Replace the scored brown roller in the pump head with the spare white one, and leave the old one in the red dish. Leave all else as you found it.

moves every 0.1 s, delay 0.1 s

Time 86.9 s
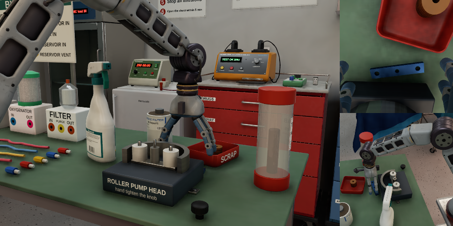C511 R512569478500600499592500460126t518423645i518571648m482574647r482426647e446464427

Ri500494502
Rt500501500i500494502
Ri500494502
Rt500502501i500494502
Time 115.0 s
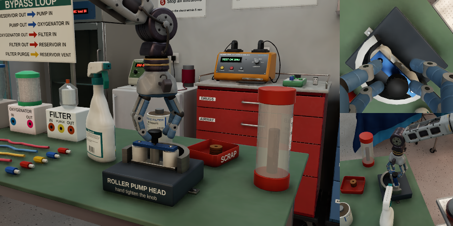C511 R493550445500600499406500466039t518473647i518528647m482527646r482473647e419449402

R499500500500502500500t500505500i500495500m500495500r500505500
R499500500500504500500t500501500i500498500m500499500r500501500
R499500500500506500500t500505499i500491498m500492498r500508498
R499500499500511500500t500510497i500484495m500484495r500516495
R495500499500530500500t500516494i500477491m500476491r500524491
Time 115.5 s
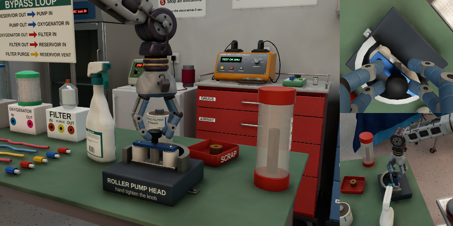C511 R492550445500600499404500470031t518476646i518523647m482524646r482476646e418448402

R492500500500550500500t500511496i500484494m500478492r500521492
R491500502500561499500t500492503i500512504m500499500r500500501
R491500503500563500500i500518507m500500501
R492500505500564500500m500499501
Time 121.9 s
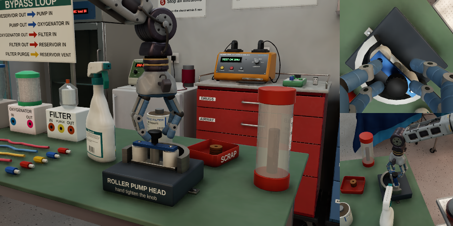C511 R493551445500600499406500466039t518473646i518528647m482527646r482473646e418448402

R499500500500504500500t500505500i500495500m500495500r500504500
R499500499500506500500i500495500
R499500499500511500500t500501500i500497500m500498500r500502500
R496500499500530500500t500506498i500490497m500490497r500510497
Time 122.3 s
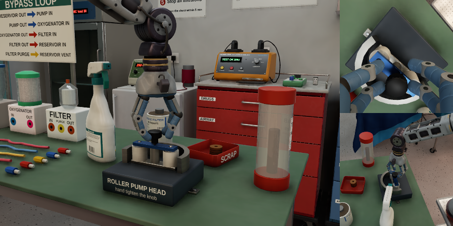C511 R492551445500600499404500470032t518477646i518524647m482524647r482475646e418448402

R492500500500550500500t500511496i500483494m500482494r500518494
R491500502500561500500t500513496i500482493m500479493r500520493
R491500504500563500500t500496502i500507503m500499501r500501501
R492500505500563499500i500513505
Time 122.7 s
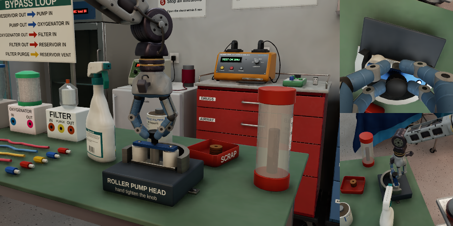C511 R490551444500600499402500518011t518485644i518512643m482523646r482477646e417448401

R493500507500564499500
R495500508501564500500t500497501
R498500509501564500500m500497499r500503500
R500500509500564500500
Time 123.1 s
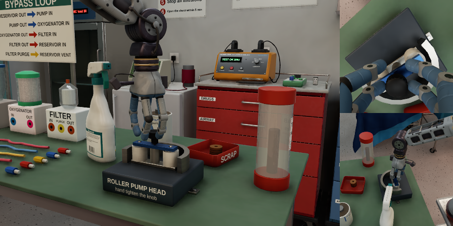C511 R487551447500600499463501593027t518478647i518521647m482524648r482476647e415448401

R501501510500564500500m500496498r500503499
R503501509500563500500m500495499
R505500508500563500500m500495499r500503499
R507500506500564500500m500495499r500504499
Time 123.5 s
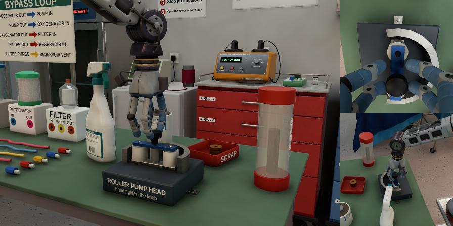C511 R487551451500600499549501587027t518478647i518522647m482524647r482477647e417448403

R508500505501564499500
R509500503500564499500
R509500501500564499500m500494499
R509500498500564500500m500494498
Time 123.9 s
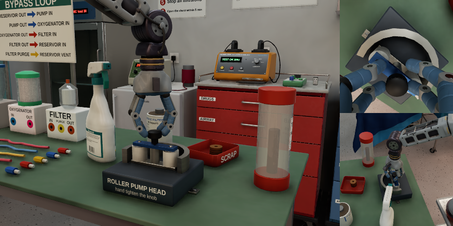C511 R490551453500600499599500515027t518478647i518522647m482524647r482477647e420449405

R509500496501563499500m500494498r500505498
R508500494500563500500m500493498
R506500493500564500500
R505500492500564500500
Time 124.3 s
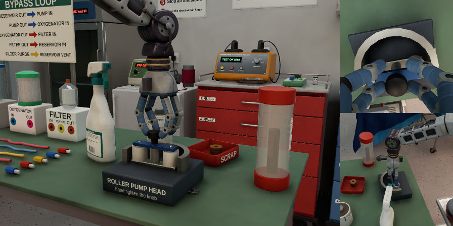C511 R494551452500600499574499433027t518478647i518522647m482523647r482476647e422450406

R503500491500564499500r500506498
R501500491500563499500m500493498
R499500491500563499500
R496500491500564500500r500507499
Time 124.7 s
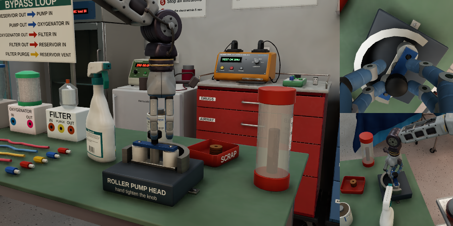C511 R495551449500600499493499400027t518478647i518522647m482523647r482476646e422449405

R495500492500560500500
R497500495500539500500
Rm500493498r500508498
R500500500
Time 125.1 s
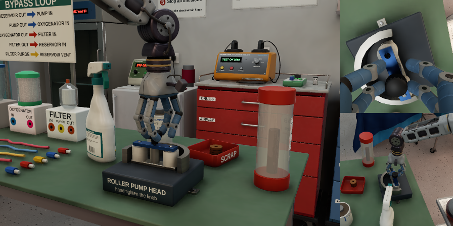C511 R494551446500600499425500433027t518478647i518522647m482523647r482476647e420449403

R500500500500500500500m500492498r500508498
hold
Rt500498500i500502500m500494498r500507498
R500500500500498500500t500495500i500506500m500498499r500503498
R501500500500496500500t500495500m500499499r500502498
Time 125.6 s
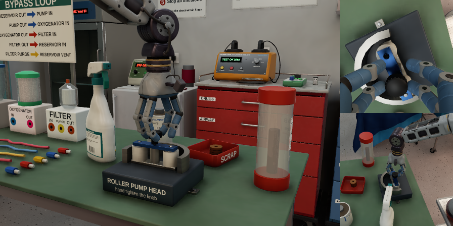C511 R494551446500600499424500435030t518477647i518523647m482523646r482477647e420449403

R501500500500494500500m500499499r500501498
R501500501500489500500m500500499r500501499
R502499504500470500500r500500499
R504500507500450500500m500501500
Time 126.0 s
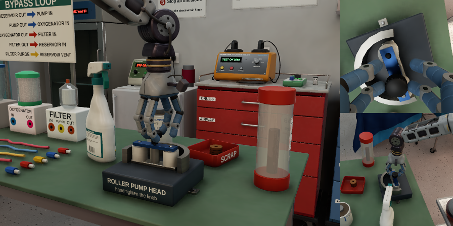C511 R494551446500600499433500425039t518473647i518527647m482524646r482475646e420449403

R504500509499439500500m500502500r500499500
R502500509499437500500
R499500509500437500500m500502501
R497500509500437501500m500502501r500498501
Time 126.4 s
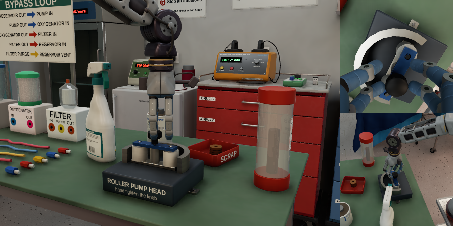C511 R495551449500600499512499401039t518473647i518528647m482526646r482474645e422450405

R495500509500436501500
R494500508500436500500
R493500505500437500500
R491500503500437500500
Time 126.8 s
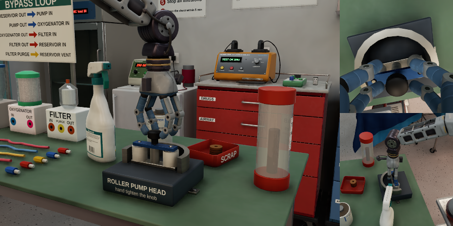C511 R493551453501600499585499447039t518473647i518528647m482527647r482473646e422450406

R490500501500436501500
R490500500500436501500
R491500498500437501500
R492500495500437500500
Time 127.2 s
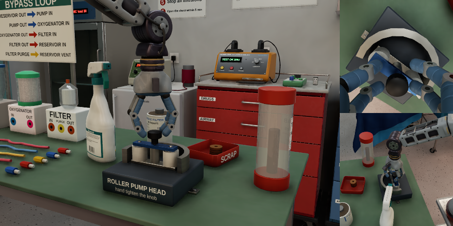C511 R489551453500600499594500533039t518473647i518528647m482527647r482473646e419449405

R493500493500437500500
R495500492500436500500
R497500491500436501500
R498500491499436501500
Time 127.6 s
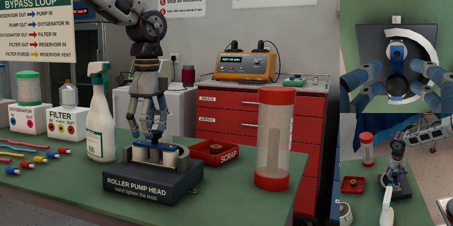C511 R487551450500600499533500595039t518473647i518528647m482527647r482473646e416448403

R500500491499437500500
R503500491500437500500
R505500491500436500500
R507500493500436500500
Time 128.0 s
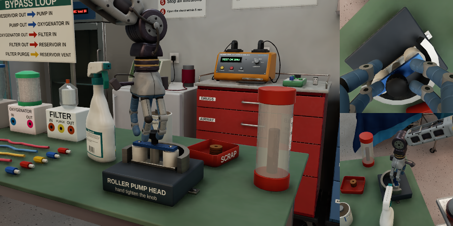C511 R487551446500600499447501585039t518473647i518528647m482527647r482473646e415448401

R508499495500436500500
R509500497500437500500
R509500498499437500500
R509500500499441500500
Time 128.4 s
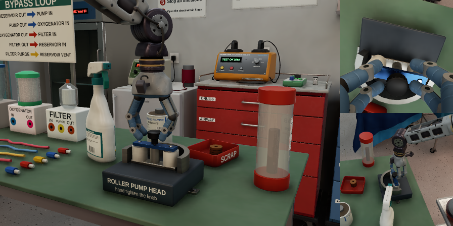C511 R491551445500600499401500511039t518473647i518528647m482527647r482473646e417448401

R506500501500461500500
R502500500500484500500
hold
hold
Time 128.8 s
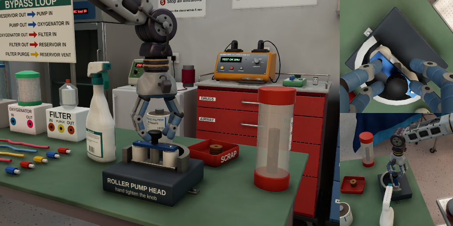C511 R493551445500600499406500466039t518473647i518528647m482527647r482473646e419449402

R500500500500502500500t500502500i500498500m500498500r500501500
R499500500500504500500t500505500i500495500m500495500r500504500
R499500500500506500500i500495500
R498500500500511500500t500502500i500498500m500498500r500502500
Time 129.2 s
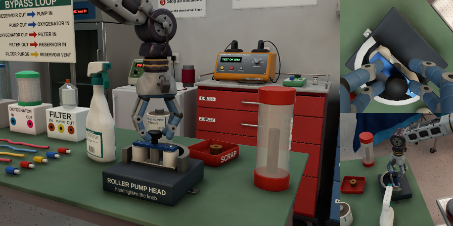C511 R492551445500600499405500469033t518476647i518525647m482525647r482475646e418448402

R496500500500530500500t500506498i500491497m500490497r500509497
R492500500500550500500t500511496i500484495m500483494r500516495
R491500502500561500500i500486495r500516495
R491500503500563499500t500495502i500506502m500499500r500501501
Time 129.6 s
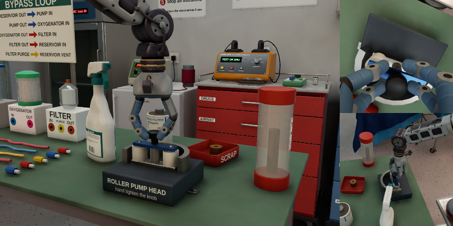C511 R490551445500600499402500519012t518485644i518513643m482523646r482477646e417448402

R492500505500563499500
R493500507501563500500
R496500509501564500500m500498500r500503500
R497500509500564500500
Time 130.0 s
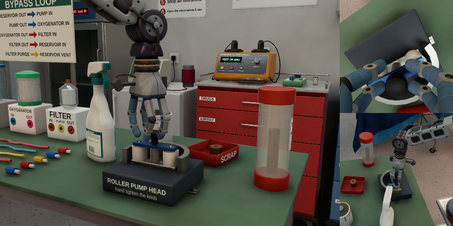C511 R487551447500600499452501588027t518478647i518521646m482524647r482476647e415448401

R500500509500564500500m500497500
R501500509500564500500m500496500r500504500
R503501509500564500500
R505501508500564500500r500504499
